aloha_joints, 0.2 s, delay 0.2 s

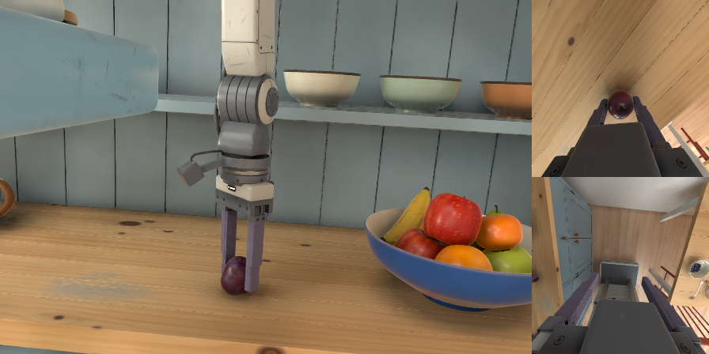R joints -32 15 105 0 61 32, 609 24 371, 0 0 -100, 0 -100 0, 80. L joints 71 59 115 -1 6 -25, 400 530 28, 0 0 -100, 70 -71 0, 45. Torso joints 897. Camera 472 -79 295, -7 98 -20, 99 8 6
[1.234, 1.025, 2.014, -0.018, 0.099, -0.442, 0.57, -0.566, 0.257, 1.827, 0.000, 1.057, 0.566, 1.00, 0.897]

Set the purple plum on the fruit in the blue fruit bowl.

[1.234, 1.001, 2.025, -0.017, 0.111, -0.442, 0.49, -0.565, 0.257, 1.828, 0.000, 1.057, 0.565, 1.00, 0.897]
